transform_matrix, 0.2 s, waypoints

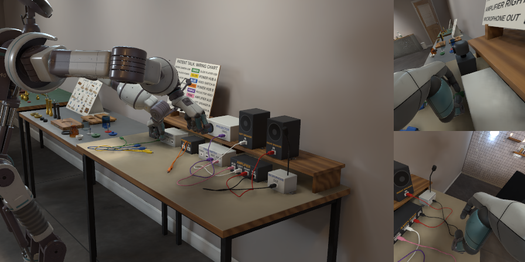R 578 -513 1037, 25 0 -97, -1 -100 0, 20, tips 24 30 133, 25 86 135, 9 54 93. L 788 149 822, 28 7 -96, 9 -99 -5, 2, tips 23 -41 133, 27 -72 137, 9 -56 78. Base. Camera -582 -2102 1571, 57 78 -26, 81 -59 0
right matrix: 0.967 -0.009 0.254 0.578 -0.008 -1.000 -0.004 -0.513 0.254 0.001 -0.967 1.037; gripper: 0.020; thumb: 0.024 0.030 0.133; index: 0.025 0.086 0.135; middle: 0.009 0.054 0.093
left matrix: 0.955 0.088 0.283 0.788 0.070 -0.995 0.074 0.149 0.288 -0.050 -0.956 0.822; gripper: 0.002; thumb: 0.023 -0.041 0.133; index: 0.027 -0.072 0.137; middle: 0.009 -0.056 0.078
base: 0.000 0.000 0.000

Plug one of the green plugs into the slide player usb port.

right matrix: 0.967 -0.009 0.254 0.579 -0.009 -1.000 -0.004 -0.513 0.254 0.002 -0.967 1.037; middle: 0.009 0.054 0.092
left matrix: 0.955 0.088 0.284 0.792 0.066 -0.994 0.087 0.149 0.290 -0.064 -0.955 0.822; gripper: 0.000; thumb: 0.028 -0.067 0.117; index: 0.033 -0.046 0.117
